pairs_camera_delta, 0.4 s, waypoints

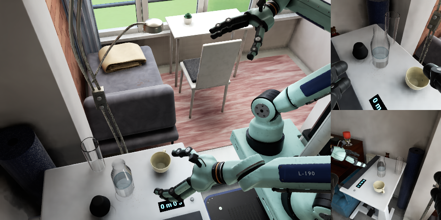R 243 -244 931, -74 66 -9, -59 -59 54, 152, tips 0 -92 177, 15 90 178, -15 90 178. L 15 206 844, -75 16 65, 33 -76 56, 125, tips 0 74 177, 15 -73 178, -15 -73 178. Camera 1000, 0 -67 -74

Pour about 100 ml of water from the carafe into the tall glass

R: position x=+0 y=+0 z=+0 rotation rx=+0.0 ry=+0.0 rz=-0.1 | L: position x=-63 y=+20 z=+56 rotation rx=-4.0 ry=-2.2 rz=-2.8 grip=+1 thumb thumb_x=+0 thumb_y=+0 thumb_z=+0 index index_x=+0 index_y=+1 index_z=+0 middle middle_x=+0 middle_y=+1 middle_z=+0
